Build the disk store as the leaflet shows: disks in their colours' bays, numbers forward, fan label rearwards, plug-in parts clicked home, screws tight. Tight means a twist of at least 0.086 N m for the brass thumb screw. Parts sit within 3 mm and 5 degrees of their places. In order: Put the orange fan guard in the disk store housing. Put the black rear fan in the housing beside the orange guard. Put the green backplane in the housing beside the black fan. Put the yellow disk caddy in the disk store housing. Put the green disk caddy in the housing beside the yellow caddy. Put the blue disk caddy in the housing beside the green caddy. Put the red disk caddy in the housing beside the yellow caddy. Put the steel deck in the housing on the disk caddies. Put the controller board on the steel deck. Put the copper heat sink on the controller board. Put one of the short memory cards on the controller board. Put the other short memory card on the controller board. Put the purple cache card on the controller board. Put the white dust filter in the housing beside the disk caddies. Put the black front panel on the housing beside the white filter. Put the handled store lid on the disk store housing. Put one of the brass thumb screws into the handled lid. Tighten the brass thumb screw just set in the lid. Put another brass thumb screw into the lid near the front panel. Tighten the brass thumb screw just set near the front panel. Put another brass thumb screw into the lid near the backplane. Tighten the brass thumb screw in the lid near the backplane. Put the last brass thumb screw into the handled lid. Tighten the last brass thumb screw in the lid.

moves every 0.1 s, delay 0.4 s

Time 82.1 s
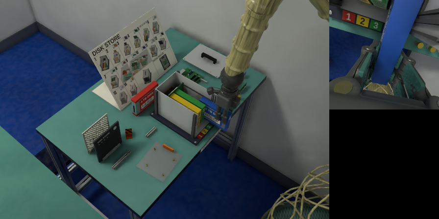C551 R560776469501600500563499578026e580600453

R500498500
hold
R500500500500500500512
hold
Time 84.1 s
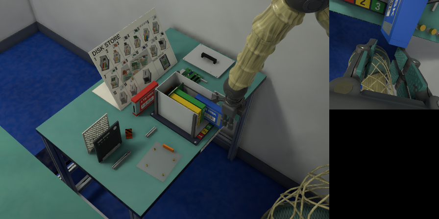C551 R567774460510599512563484576038e581602422

hold
R500499500
R497499503
R491500507
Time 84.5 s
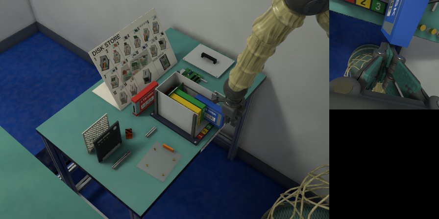C551 R567774460510599513563484576000e581602421

R484500512
R479500517
R476499520
R475500521
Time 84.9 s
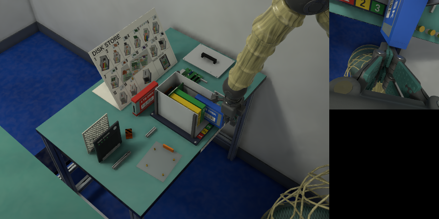C551 R566774461510599513563484576000e580602421

R477500519
R481500515
R486500511
R489500509
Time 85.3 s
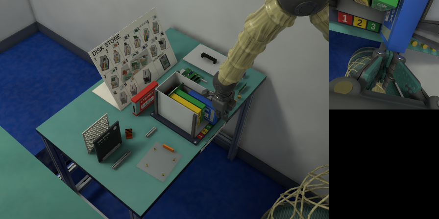C551 R557774468511599512563484576000e578605423

R493500506
hold
hold
R505497495
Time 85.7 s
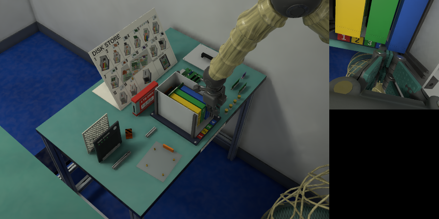C551 R550774474511599513563484576000e575608426

R512491490500500501540
R516478487500500500540
R514465489500500500540
R507455493500500500534e534465493
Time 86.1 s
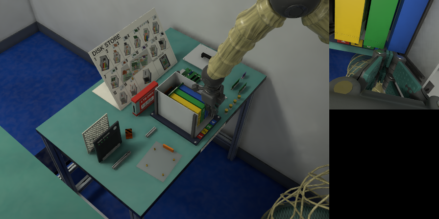C551 R549774475511599512563484576000e574608426

R501451500500498500500e537462505
R488457508499491500500e529471513
R475468515499484500500e516483519
R464483519498479500500e502493528
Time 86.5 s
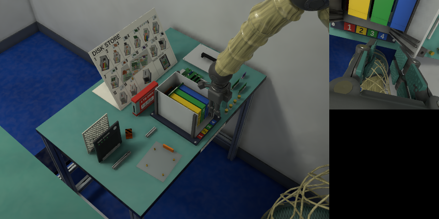C551 R555763470510599512563484576039e582600422

R459494521498475500500e493501537
R459499523498474501500e490505541
R459499523498474501500
R459498522498474501500
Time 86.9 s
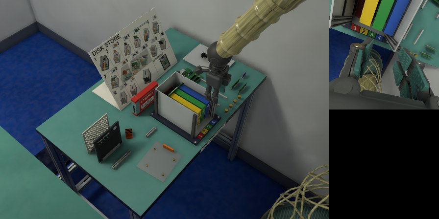C551 R547746474507599513549486586050e594587427

R458498521498474501500
R459499522497474501500
R459499523497474500500
R460499522498474500500
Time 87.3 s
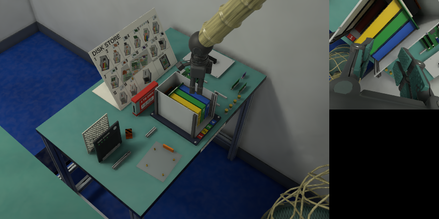C551 R529745484502599510512489599050e591589444

R459499522498474500500
R459499521498474499500
R460501522498475499500
R463511520498476500500
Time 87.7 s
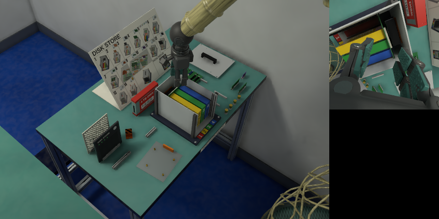C551 R511745494499600506472494596050e587595464

R468522517498479500500
R478533511499486500500
R488539506500493500500
R496533501
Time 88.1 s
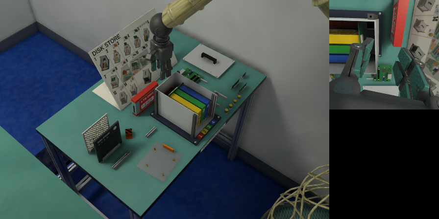C551 R493745503500600502438498578050e582605482

R500522498
R501510498500500501500
hold
hold
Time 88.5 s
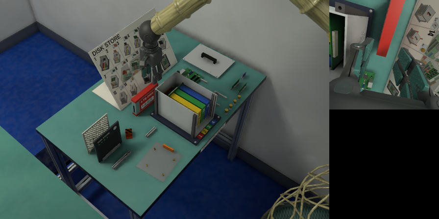C551 R485760508501600500424500565050e575621492

hold
R500506499
R500514499
R500519498
R499520498
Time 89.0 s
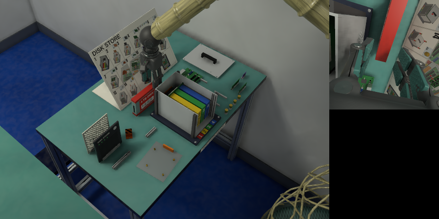C551 R485764508500600500424500565050e573625492

R500521499
R500520499
R500517499
R500513499
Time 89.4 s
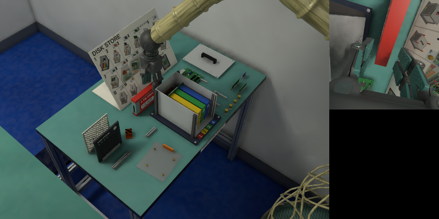C551 R485769507500600500424500565050e571628492

R500506499
hold
hold
R500499500500500500460
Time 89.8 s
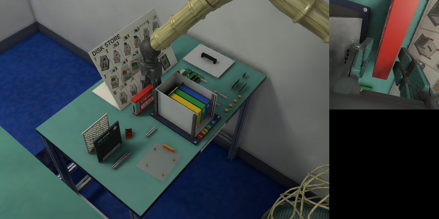C551 R485778507500600500424500565050e568634492

R500500500500500500460
R501500500500500500460
R501500500500500500474
hold
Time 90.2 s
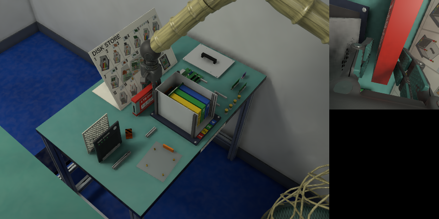C551 R485780507500600500424500565050e567635492

hold
hold
hold
R500490499
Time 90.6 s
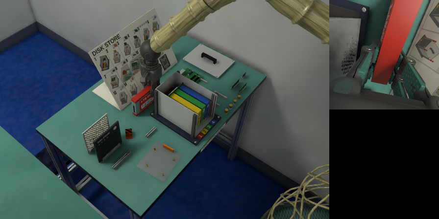C551 R485780507500600500424500565026e567635493

R500478499
R501462498500501501500
R504449496500502501500
R506443494499503501500
R506444493499504500500e520463491
R507446492499505500500
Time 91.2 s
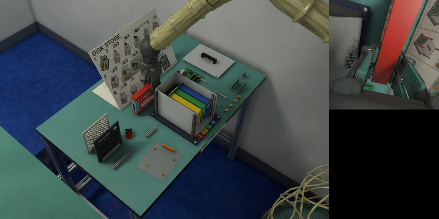C551 R485777507501600501424500565026e568633492

R508446491500505500500
R512448488500507501500
R518453483499511501500
R527468475499516501500
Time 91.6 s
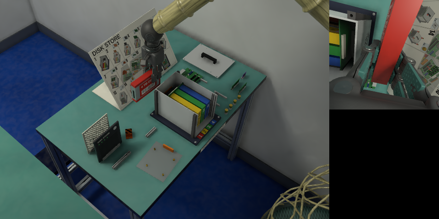C551 R487752505500600501428500569026e576617489

R535483468499521500500
R539492464500523500500
R539495464500524500500
R540496464499524500500
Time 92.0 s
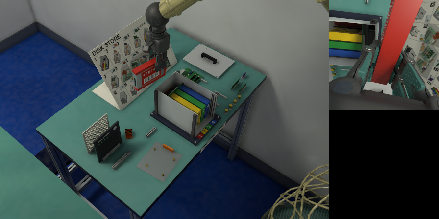C551 R494732499500600501438499579026e586602483

R540497465499523500500
R540497465499523500500
R539496464499524500500
R539496464500524501500
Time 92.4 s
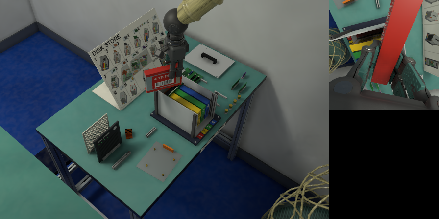C551 R510730484500600502469499595026e594589467

R540497465500523501500
R540498465500523500500
R539498465499523500500e522491457
R539499465499523500500e523492457
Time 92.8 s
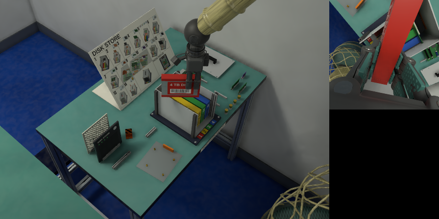C551 R528729469500600501505499600026e602581449

R538501465500523500500e522494461
R532513471500520500500e510499479
R524527478500515500500e493506498
R512541489e473514511
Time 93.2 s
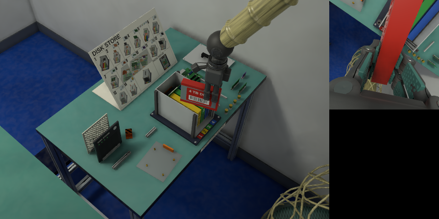C551 R545729454501600501540499592026e611575430

R503548497500502501500e460522516
R499548499e456527516
R498545498e458529514
R497542498e461530513
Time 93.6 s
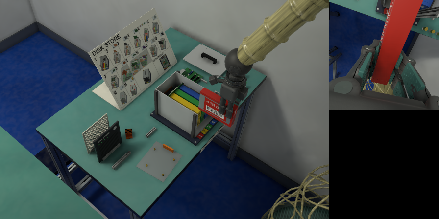C551 R558738443502600502563498578026e614575420

R497539499e466530511
R497530499e475524508
R498519499e484517505
R499507499e493508501
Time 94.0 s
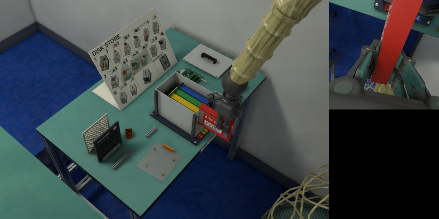C551 R557760442502600501563498577026e596586427

R500500499e499502499
Re501500498
hold
R500499500
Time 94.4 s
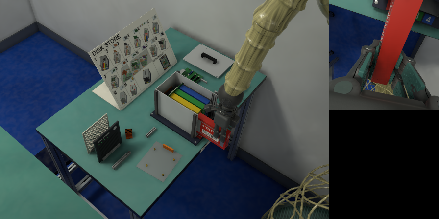C551 R556772442502600501563498577026e583597432

R497503500
R494507501
R491506504
R490502508
R487499511
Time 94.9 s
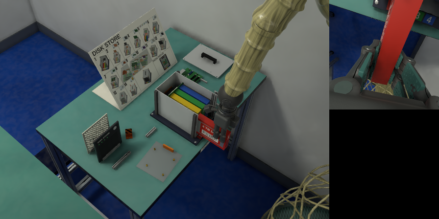C551 R556773442501600501563498577026e582598432

R484498513
R481498515
R479498516
R483499514
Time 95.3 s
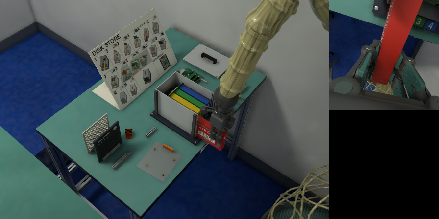C551 R553776444502600501563498577026e579601434

R488500510501500502500
R494499505
R498499502
hold
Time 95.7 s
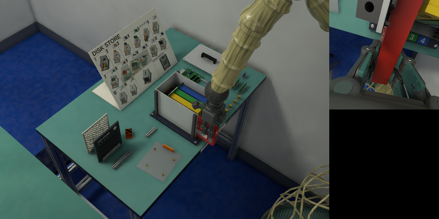C551 R544776450502600501563498578026e577603437

hold
R501501500500500500512
hold
hold
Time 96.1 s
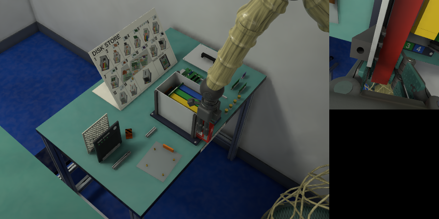C551 R541776453500600501563499577026e576604438

R500500499500500500500
R501500498
R507500494
R514499489499500500500
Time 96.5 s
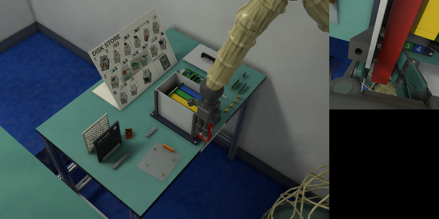C551 R541776453501600501563499577038e576604438

R523497485496500503500
R527495483493500506500
R524495487492500506500
R517496492493500505500
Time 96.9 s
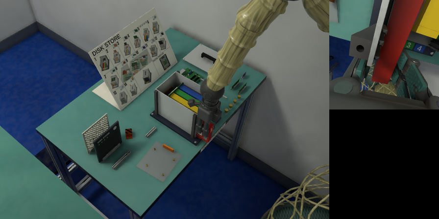C551 R542777452501600501563499577038e576604438

R508497495495501503500
R502498497498500501500
hold
R500500500500500500462
